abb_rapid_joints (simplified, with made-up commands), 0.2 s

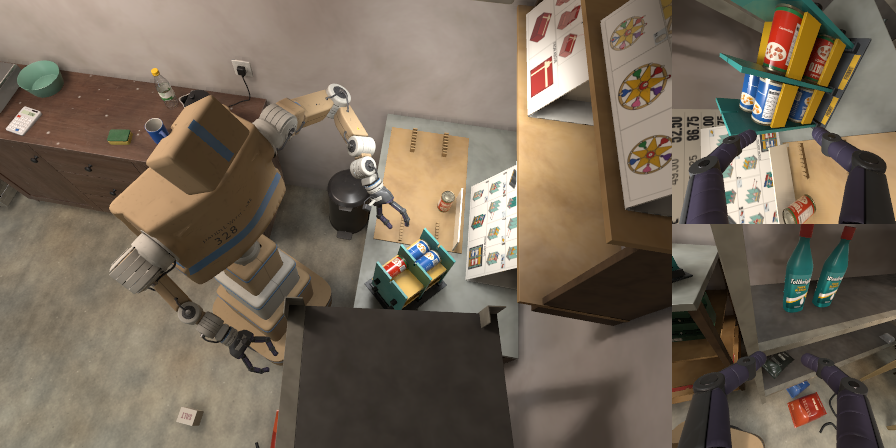R joints -34 -5 7 112 -14 -19 83, 334 -251 893, 85 11 -52, 17 -98 6, 40, tips 0 -29 146, 0 28 147. L joints -4 66 -15 122 -25 -34 91, 439 359 1035, 77 -18 -61, -63 -14 -76, 64, tips 0 41 146, 0 -40 146. Torso joints 644. Base. Camera 632 -257 2306, -26 35 -90, 81 58 -1
T_ROB_R: MoveAbsJ [-34.2,-4.6,6.8,111.9,-14.4,-19.0,82.6], v10, fine, tool0;
T_ROB_R: g_MoveTo 39.6;
T_ROB_R: Set_thumb [0.0,-28.7,145.8];
T_ROB_R: Set_index [0.0,27.6,146.6];
T_ROB_L: MoveAbsJ [-4.3,65.8,-14.6,122.5,-24.8,-33.5,91.4], v10, fine, tool0;
T_ROB_L: g_MoveTo 64.2;
T_ROB_L: Set_thumb [0.0,40.9,145.8];
T_ROB_L: Set_index [0.0,-39.9,146.4];
Set_torso [643.7];
Set_base [0.0,0.0,0.0];

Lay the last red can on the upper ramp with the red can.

T_ROB_R: MoveAbsJ [-34.2,-4.7,6.8,112.1,-14.3,-19.2,82.5], v10, fine, tool0;
T_ROB_R: g_MoveTo 39.8;
T_ROB_R: Set_thumb [0.0,-28.1,145.9];
T_ROB_R: Set_index [0.0,28.1,146.1];
T_ROB_L: MoveAbsJ [-18.2,62.6,-10.3,121.7,-7.6,-30.2,84.7], v300, fine, tool0;
T_ROB_L: g_MoveTo 64.8;
T_ROB_L: Set_thumb [0.0,40.7,145.8];
T_ROB_L: Set_index [0.0,-40.9,146.4];
Set_base [0.1,0.1,0.0];
